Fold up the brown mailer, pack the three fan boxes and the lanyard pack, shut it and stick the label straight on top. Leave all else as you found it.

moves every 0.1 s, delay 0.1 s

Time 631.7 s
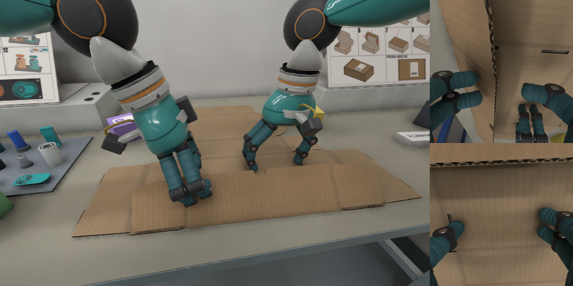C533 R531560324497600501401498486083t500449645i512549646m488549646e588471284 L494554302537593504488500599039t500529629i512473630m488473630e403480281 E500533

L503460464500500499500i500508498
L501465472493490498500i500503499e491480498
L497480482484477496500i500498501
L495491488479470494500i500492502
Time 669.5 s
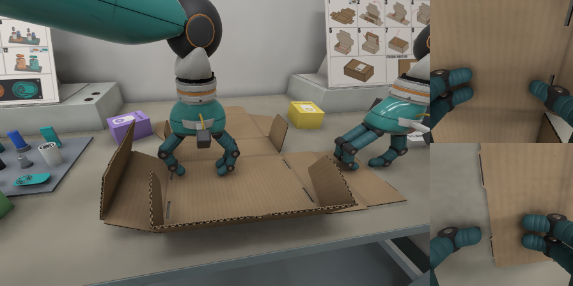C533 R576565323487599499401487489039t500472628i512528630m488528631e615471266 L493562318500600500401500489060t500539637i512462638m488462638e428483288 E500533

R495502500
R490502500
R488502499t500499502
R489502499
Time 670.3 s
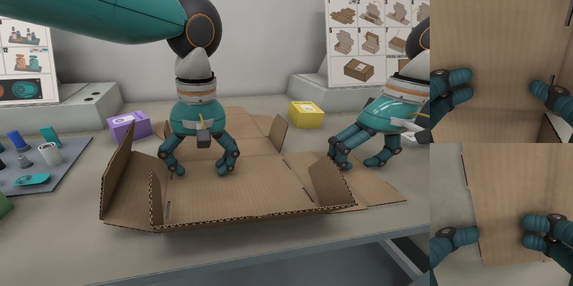C533 R573564322487599499401487489042t500469630i512528630m488528631e614471267 L493562318500600500401500489060t500539637i512462638m488462638e428483288 E500533

R499496500499500505500t500503501
R499495501500501505500 Lm500501500
R499493501500500504500t500504498 Lt500500501i500500502
R499493501t500504498
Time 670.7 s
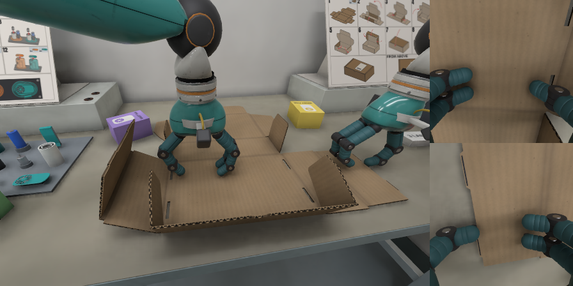C533 R573562322481598499402481489042t500469632i512528630m488528631e615471265 L493562318500600500401500489060t500539637i512462638m488462638e428483288 E500533

R498496501499500502500t500505497
L498509499
Lt500499500m500499500
R498500500500500500500t500504498 Li500499501
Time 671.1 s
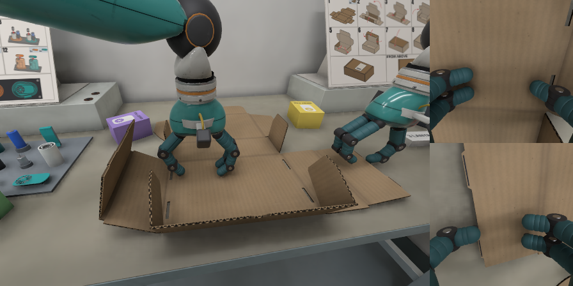C533 R573560322479598498403479489041t500470630i512528630m488528631e616470265 L493562318500600500401500489060t500539637i512462639m488462639e428483288 E500533

Rt500504498
Rt500504498
R497500500t500504498 Lt500499501i500499502
R495496500500500499500
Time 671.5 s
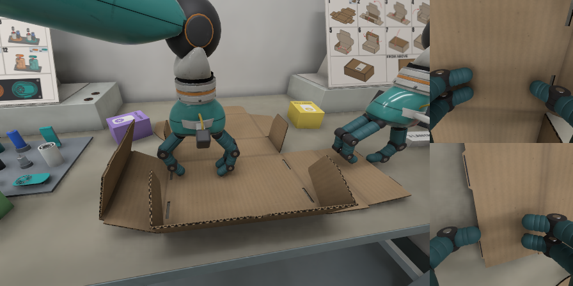C533 R573560322480598498403479489041t500470630i512528630m488528631e616470264 L493562317500600500401501489060t500539637i512462638m488462638e428483288 E500533

R494492500500500498500
R492489500500500498500t500505498 Lt500498501
R490488499500500498500
R488488499500500496500t500506498
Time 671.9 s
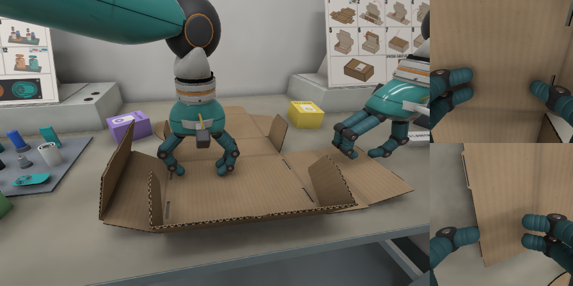C533 R572557322483598499402483489041t500469630i512528630m488528631e616468265 L493562318500600500401500489060t500539637i512462639m488462638e427483288 E500533

R486489499500500495500
R484490499500500494500 Lt500498501i500498502
R482490498500499493500t500507498
R480492498501499493500e487490512
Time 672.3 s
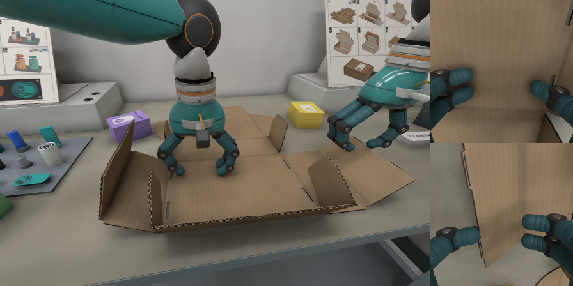C533 R568551322491600499401491489041t500470629i512528630m488528631e614465267 L493562318500600500401500489060t500539637i512462639m488462638e427483288 E500533

R478494498501500494500 Lt500498501e501501500
R478496498500500498500t500506500
R477497497499500503500t500504502 Lt500498501
R476501497498500508500
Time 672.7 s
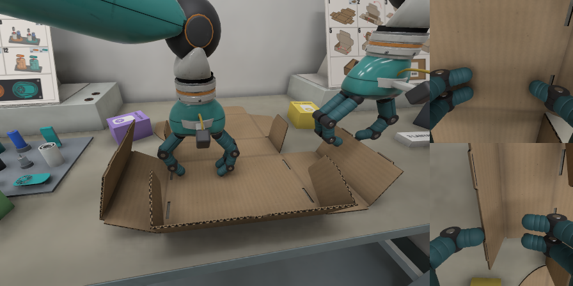C533 R560548321497600501401497489036t500475626i512528630m488528631e610461271 L493562318500600500401500489060t500539637i512462639m488462638e428482289 E500533

R474505497498500510500t500499504
R473511497499500508500t500497504 Li500499501
R474516498t500495505
R477521500t500493505
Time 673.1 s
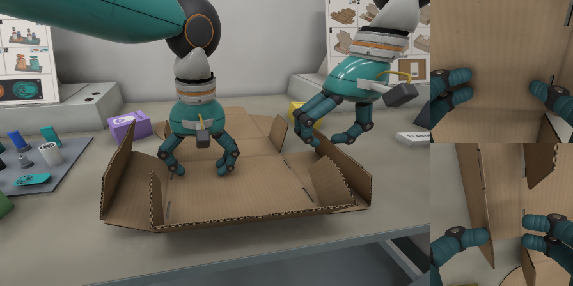C533 R549549320487599499402487489034t500476628i512528630m488528631e608463272 L493562318500600500401500489060t500538637i512461639m488462638e428482289 E500533

R479519502t500495503
R488513502t500496502
Rt500497501
Rt500498500
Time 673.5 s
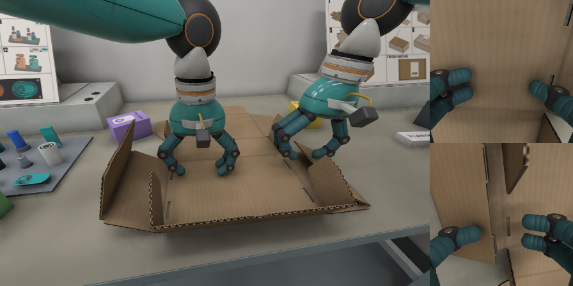C533 R542555320486599499402486489040t500471631i512528630m488528631e603468276 L493562317500600500401500489060t500538637i512461638m488462638e428482289 E500533

R500501500t500498499 Li500500501
Rt500499499 Lt500499501m500501500
hold
Li500500502
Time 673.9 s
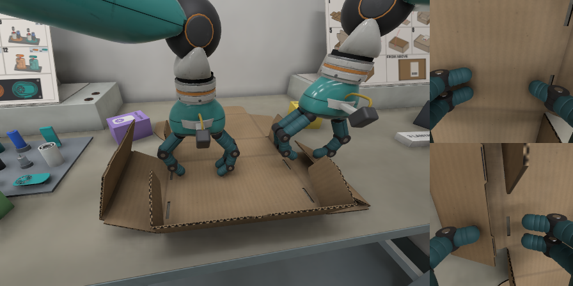C533 R542555320486599499402486489042t500469631i512528630m488528631e603468276 L493562317500600500401500489060t500538637i512461638m488462638e428482289 E500533

Rt500501499
R506499505t500510499i500492500m500495500 Li500501502
R517494513t500512499i500490500 Lt500499501
R526491518t500510500i500495500m500495500e507493496
R530493517t500496500i500495500m500495500
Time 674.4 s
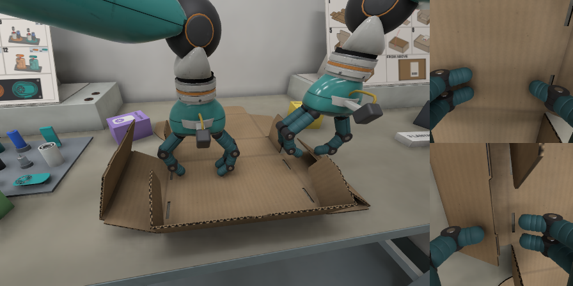C533 R546554322486599499402486489031t500476629i512523630m488525631e604468275 L493562318500600500401500489059t500539637i512462639m488462638e428482289 E500533

R528497511500500498500m500495500 Lt500499501
R525501505500500496500t500497500i500499500m500499500
R521504502500500496500t500504498i500497499m500497499
R520505501500500496500t500507498i500496499m500497499 Li500500501
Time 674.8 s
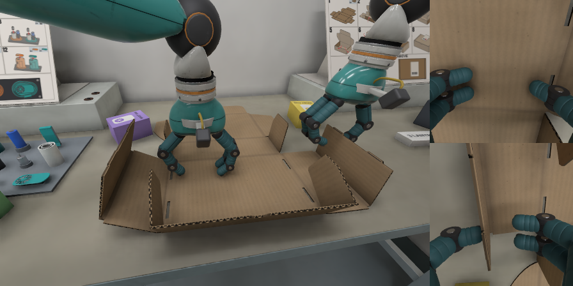C533 R557552326489599499401488489029t500474630i512519630m488520631e607466273 L493562317500600500401500489060t500539637i512462639m488462638e428482289 E500533

R516504501500500496500t500504500i500499500m500498500
Rt500504499i500497499m500497499
Rt500510496i500493497m500492497
Rt500501500i500500501m500499500
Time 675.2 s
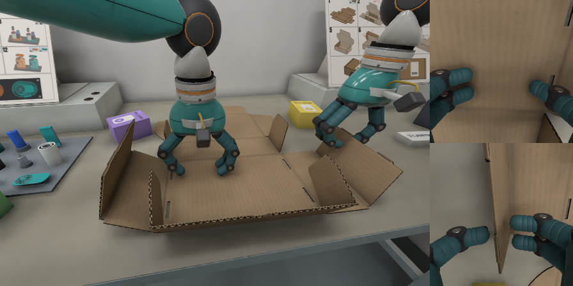C533 R564553326493600499401493489020t500480628i512516630m488518630e609466272 L493562318500600500401500489060t500539637i512462639m488462638e428482289 E500533

R500501500t500498502i500504501m500502501
Rt500501503i500498502m500497502
Ri500496501m500497501
Rt500505501i500496501m500496501
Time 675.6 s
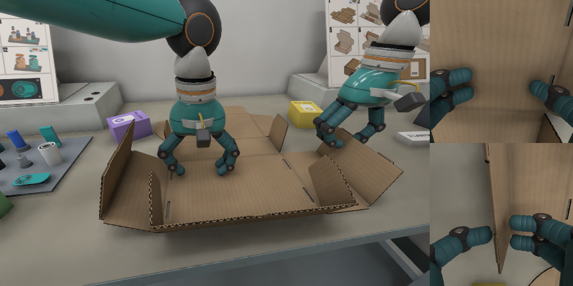C533 R564553326493600499401493489016t500482629i512516630m488516630e609466272 L493562318500600500401500489060t500539637i512462639m488462638e428482289 E500533

Rt500505500i500495500m500495500
Rt500504500i500495500m500495500
Rt500504500i500495500m500495500 Li500501501
Rt500504500i500495500m500495500
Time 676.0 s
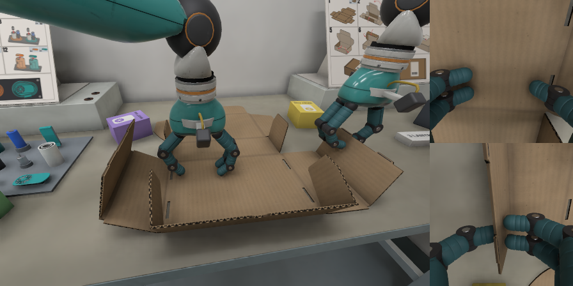C533 R564553326493600499401493489005t500488629i512510631m488511631e609466272 L493562318500600500401500489060t500539637i512462639m488462638e428482289 E500533

Rt500502498i500498498m500498498
Rt500508493i500493495m500493495
Rt500514488i500488491m500488491
Rt500515488i500486491m500487491
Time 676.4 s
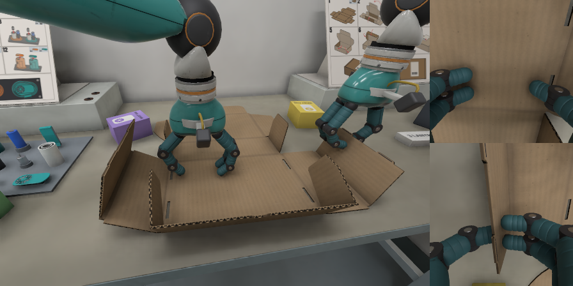C533 R564553326493600499401493489000t500490629i512507630m488508630e609466272 L493562318500600500401500489060t500539637i512462639m488462638e428482289 E500533

Rt500516489m500486492
hold
hold
Ri500485491m500486491
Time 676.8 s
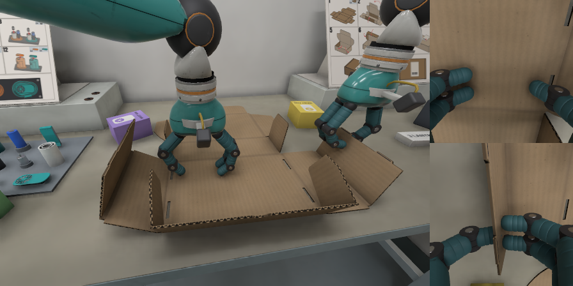C533 R563553326493600499401493489000t500491628i512507630m488508630e609466272 L493562318500600500401500489060t500539637i512462639m488462638e428482289 E500533

R499496501501500497500
R493486500501500494500
R486479499501501491500
R481479499501501489500e480482512
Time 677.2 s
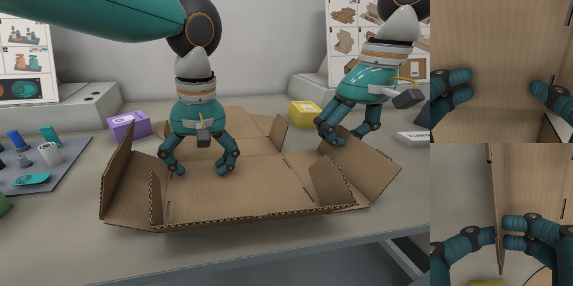C533 R562551326496600500401496488000t500492628i512507630m488508630e608464273 L493562317500600500401500489060t500539637i512462639m488462638e428482289 E500533

R477482498501500489500
R473485498501500490500
R471489497501500492500 Lt500499501
R469492497501500493500
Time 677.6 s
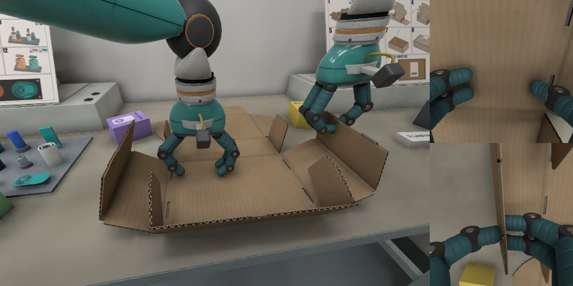C533 R553543325512599501401512489000t500492628i512507631m488508630e598458278 L493562318500600500401500489060t500539637i512462638m488462638e428482288 E500533

R468496497501500493500
R467499497500500494500t500514490i500484488m500484489
R467501497500500496500e470499511
R468502497
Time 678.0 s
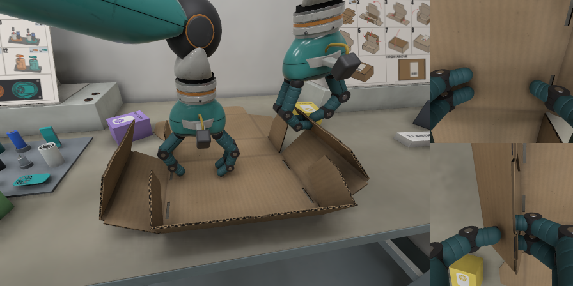C533 R542540324523597503403523489001t500491627i512508632m488509632e586457284 L493562318500600500401500489060t500539637i512462638m488462638e428482289 E500533

R475502498t500515494i500483487
R486502499
Rt500514495i500482486m500482487
hold
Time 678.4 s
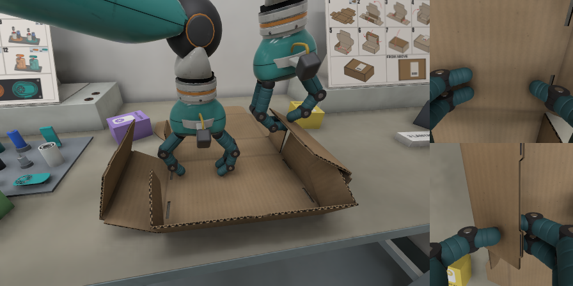C533 R532539323525597503404526489002t500490626i512509633m488510633e578457286 L493562318500600500401500489060t500539637i512462638m488462638e428482289 E500533

hold
R511502502500500505500t500507498i500490493m500490493
R524501504499500508500t500501500i500499500m500499500
R530503505499500509500t500498500i500501500m500501500 Lt500499501
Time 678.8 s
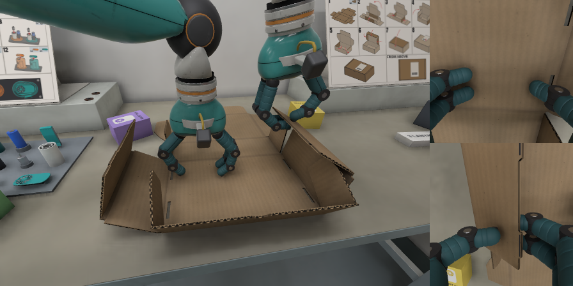C533 R535539323522597503403522489002t500490626i512509633m488510633e581457286 L493562318500600500401500489059t500539637i512462639m488462638e428482289 E500533

R529504505499500508500t500497500i500503500m500503500
R527504504499500507500t500496500i500504499m500504499 Lm500499500
R526504504499500507500t500492501i500511499m500510499e525500488
R521497503499500505500t500484503i500517498m500516498
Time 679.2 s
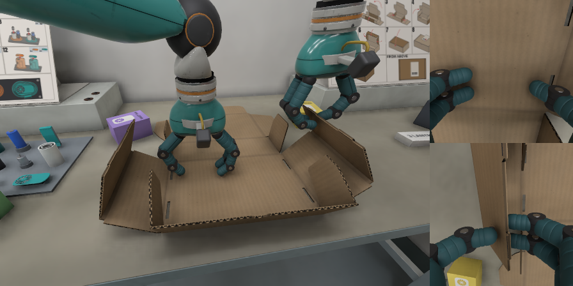C533 R546540324513599502401513489007t500487626i512512633m488512633e594458280 L493562317500600500401500489060t500539637i512462638m488462638e428482289 E500533

R514486503499500503500t500480507i500522503m500522503
R506476502t500479515i500525515m500525515
R499475499t500477515i500519513m500519513 L498505499
R483480492500500501500t500484511m500511508 L499487499
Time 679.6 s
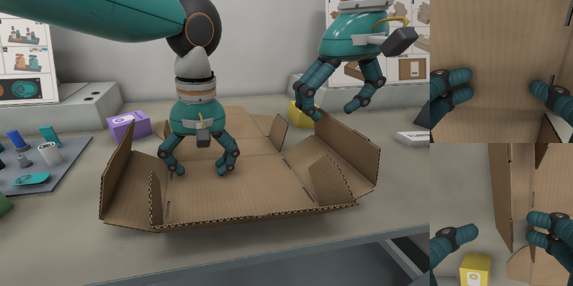C533 R552533325507600501401507489058t500463638i512539642m488539641e601455276 L493562317500600500401500489060t500539637i512462638m488462638e428482289 E500533

R466486485500500502500i500506503m500506503 L499466499i500502501
R456492479499500502500e481493508 L499450502t500501500i500501500
R452497476499500502500e477495511 L496450503499500500500i500500499
R452500476499501502500e476498512 L488461512498500500500i500499499
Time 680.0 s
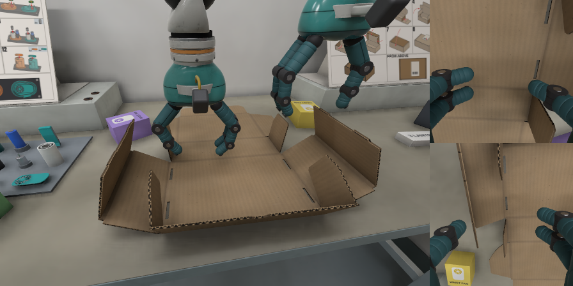C533 R537528318505600501401505488080t500451646i512548647m488548647e597451278 L492547318500600501401500489059t500538638i512463639m488462638e425475289 E500533

R453502476499500502500e474501512 L480475521497500500500
R453502478499500503500e472502511 L474485529497500499500
R456509479e471505510 L471495531496500499500
R470529484499500502500e478517510 L470502531496500500500
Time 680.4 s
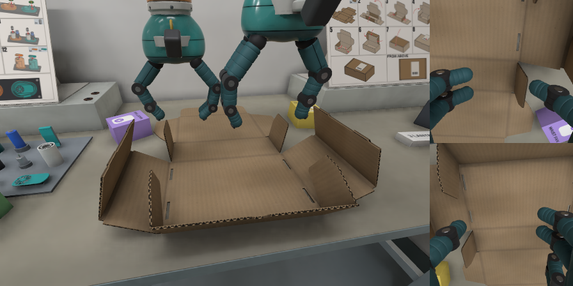C534 R519527309502600501401502489080t500451646i512548647m488548647e585450283 L485536326501600498401500489060t500539638i512462639m488462638e422468288 E500533

R485544493e486525508 L474501530497500500500
R496554498 L484503519
R499553500
R500548500
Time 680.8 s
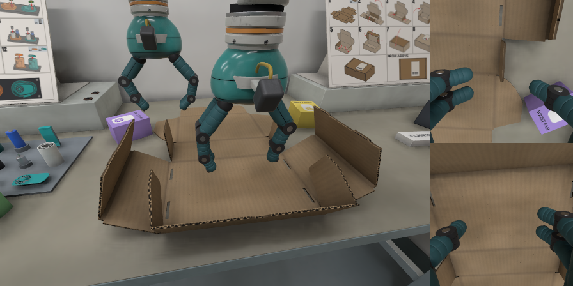C534 R510546305500600500401500489080t500451646i512548647m488548647e578460286 L475536337501600493401501489060t500539638i512462639m488462638e422469289 E500533

R501541500
R501529500
R500518500
R501512499
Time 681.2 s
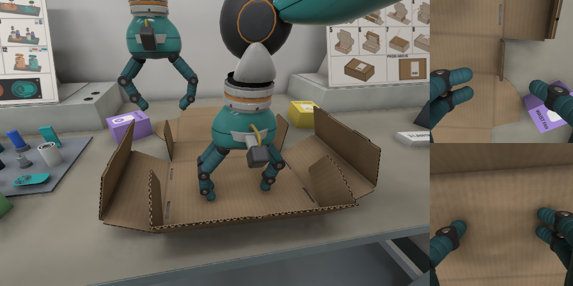C533 R510560306499600500401499489079t500451646i512547646m488547646e576471287 L474536337501600494401500489060t500539638i512462639m488462638e422469289 E500533

hold
hold
Ri500502501m500502501
hold
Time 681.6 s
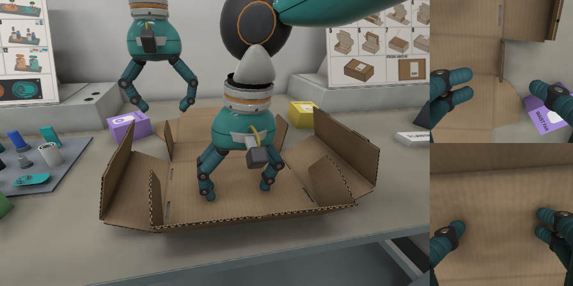C533 R510560306499600500401499489080t500450645i512547646m488547646e576471287 L474537337501600493401500489060t500539638i512462639m488462638e422470289 E500533

Rt500502501m500503501
Ri500503501 L500498502
L500498503
Rm500503501
Ri500503501
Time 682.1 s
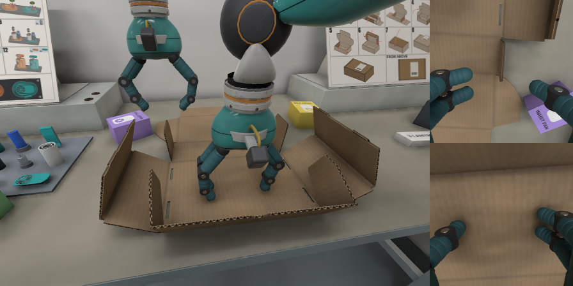C533 R510560306499600500401499489080t500450645i512547646m488547646e576471287 L474536338501600493401500489060t500539638i512462639m488462638e422469289 E500533

Rt500502500m500504500
hold
Ri500504501 L498502504t500496494i500505493m500505493
Rm500504501 L496506510t500495493
Rt500502501 L496510511i500505494m500505494
L498511507t500498497i500504497m500505497
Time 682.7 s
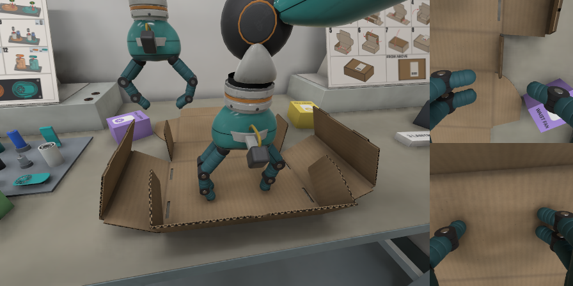C533 R510560306499600500401499489080t500451645i512548646m488547646e576471287 L474538340501600493401500489051t500535632i512467633m488467632e423470289 E500533

L499511503i500505499m500505499
L500512502t500499498
L500512501t500498499i500505500m500505500
L500512501t500497500i500505500m500505500
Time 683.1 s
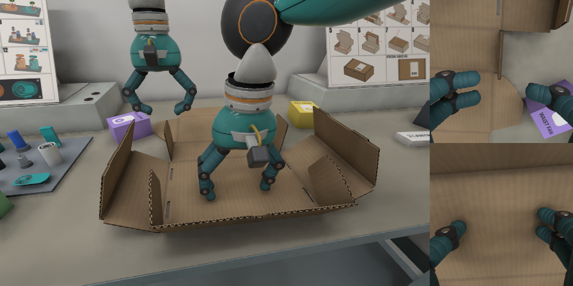C533 R510560306499600500401499489080t500451646i512548647m488548647e576471287 L473543341501600493401500489044t500533629i512472631m488472631e425473289 E500533

Rm500504501 L500513501t500496501i500505500m500505500
Rm500505500 L500515502t500495500i500505500m500505500
L499517502t500494500i500505500m500505500
L499518501i500505500m500505500
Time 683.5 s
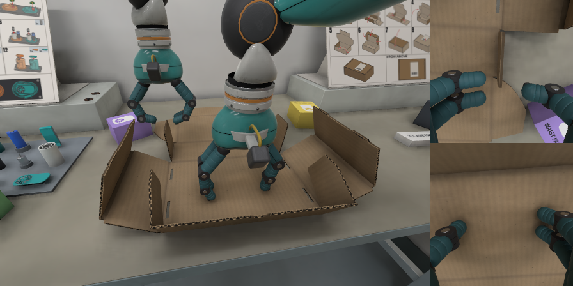C533 R510560306499600500401499489080t500451646i512548647m488548647e576471287 L473549341501600493401500489034t500528630i512477631m488477631e426476289 E500533

L500516501t500496500i500505500m500505500
L500512501t500496500i500505500m500505500
Ri500504500 L500507501t500496500i500505500m500505500e502500500
Ri500504501 Lt500495500i500505500m500505500e502497501
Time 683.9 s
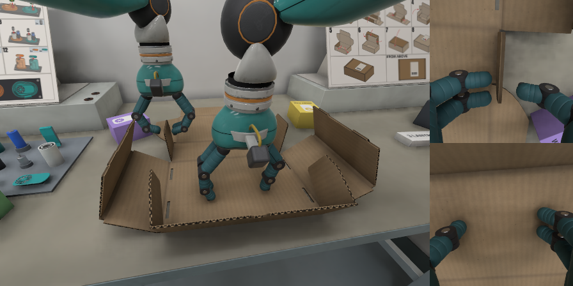C533 R510560306499600500401499489080t500451646i512548647m488549647e576471287 L473554341501600493401500489023t500523630i512483631m488483631e427480289 E500533

L500501502t500495500i500505500m500505500
Rm500503500 Lt500495500i500505500m500505500
Lt500495500i500505500m500505500
L501500501t500495500i500505500m500505500
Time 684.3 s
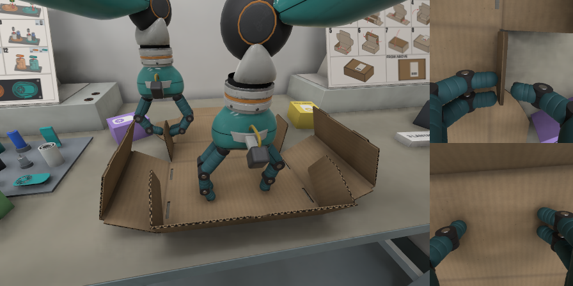C533 R510560306499600500401499489080t500451646i512548647m488549647e576471287 L473555341501600493401500489011t500517630i512489631m488489631e427479289 E500533

L502500501t500495500i500505500m500505500
Rm500502500 L503501501t500495500i500505500m500505500
L503501502t500495500
Ri500505501m500501500 Lt500499499i500501499m500501499
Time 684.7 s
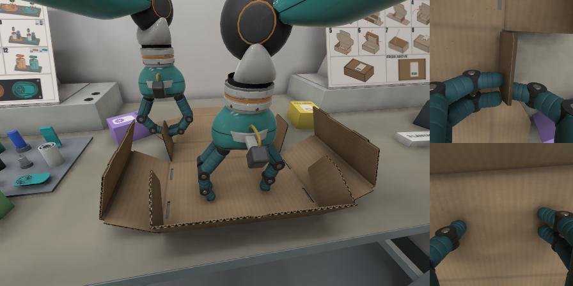C533 R510560306499600500401499489081t500451646i512548647m488550647e576471287 L474555341501600493401500489001t500512630i512494631m488494631e428479289 E500533

Rt500502500m500500501 Lt500497497i500503498m500503498
Rm500499500 Lt500494495i500505496m500505496
Lt500492495i500507496m500506496
Lt500493495i500506496
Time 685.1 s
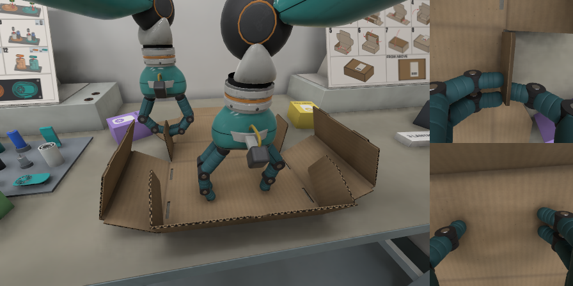C533 R510560306499600500401499489081t500451645i512548647m488550647e576471287 L475555341501600493401500489000t500511629i512495631m488495630e428479289 E500533

Rm500498500 Lt500492495i500507496m500507496
L499501501
hold
Rm500498501
hold
Rm500497501
Ri500506501m500497500 L499500500
L500495494
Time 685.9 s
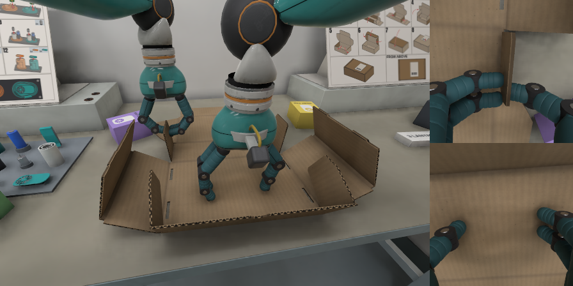C533 R510560306499600500401499489081t500451645i512548647m488549647e576471287 L475555341501600494401500489000t500511629i512495630m488495630e428479289 E500533

Rm500497500 L501490487499500501500
L502489483499500503500
Rm500497500 L502490480499501506500
Rt500502501i500505500 L503492478501501507500
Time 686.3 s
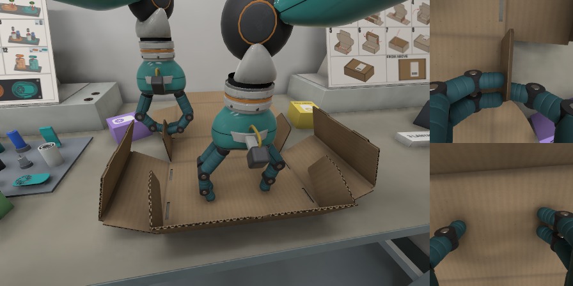C533 R510560306499600500401499488080t500451645i512548647m488548647e576471287 L475552337499600494401499489000t500511629i512495631m488495630e425477289 E500533

L504494478503500507500
L502498485502500505500
R503512500i500502501
hold
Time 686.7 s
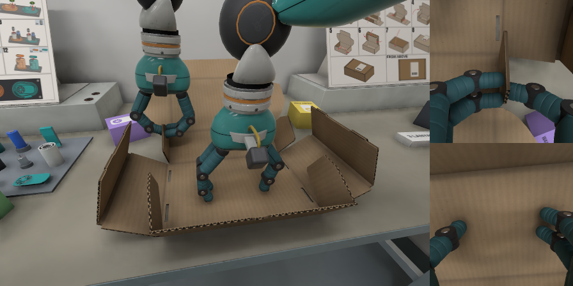C533 R510560306499600500401499488081t500451645i512551646m488548646e576471287 L475549329491600498401491489000t500511629i512495631m488495629e422474289 E500533

Ri500501501
Ri500500501m500498501 L501502497499500501500t500492495i500508495m500506498
L500501496499499507500
Rt500501501i500499501 L499501493499498512500
L500502488504498511500
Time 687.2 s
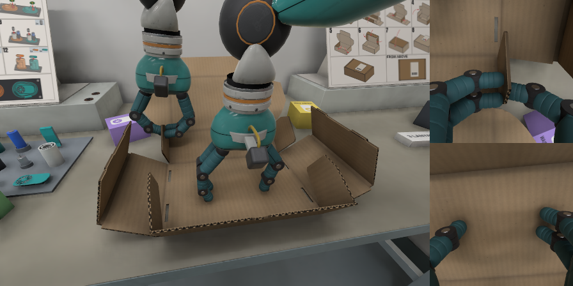C533 R510560305499600500401499488081t500451645i512550646m488548646e576471287 L475549329487599498402487488000t500511630i512495631m488495630e424473289 E500533

Ri500499501 L501503484509499507500
Ri500498501 L500505482512499502500e488493499
Ri500497501e498503501 L500507483511500499500
L500507488507500499500
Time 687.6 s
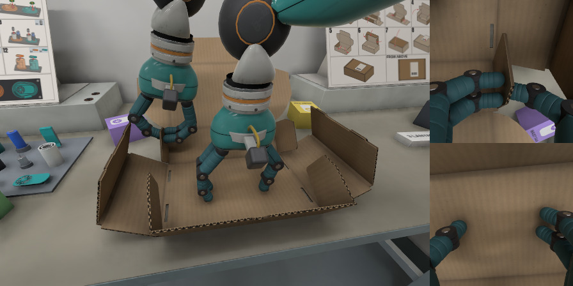C533 R510560306499600500401499488081t500451646i512550647m488548647e576471287 L476548324478597510403479484000t500512630i512495631m488495629e424470289 E500533

Ri500497501
Ri500496501
hold
L498506497500500500500
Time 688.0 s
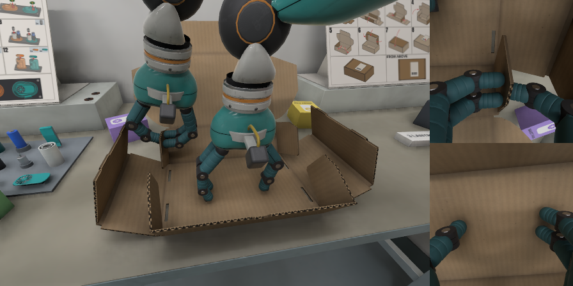C533 R510560306499600500401499488081t500451646i512550647m488547647e575470288 L476549322479596517403482483000t500512630i512495631m488495629e422470289 E500533

Rt500501500i500495500 L498509491506500499500
L499513485512501497500i500508495m500506499
Ri500494500m500499500 L500516483512501497500
Rm500500501 L499518485509501497500
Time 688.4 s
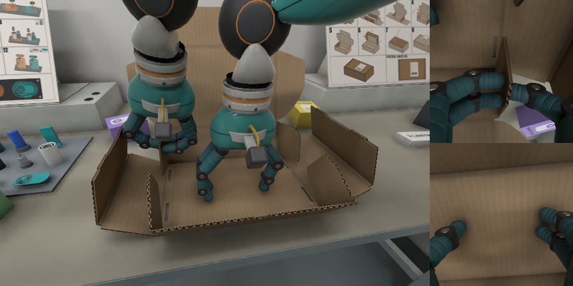C533 R509560306499600500401499488081t500451645i512550646m488547646e575470288 L476550319482595527402486483000t500511629i512495630m488495630e419470288 E500533

Ri500494501 L499517491502500498500
L498516497495499499500
L498512501494499500500
Ri500493501
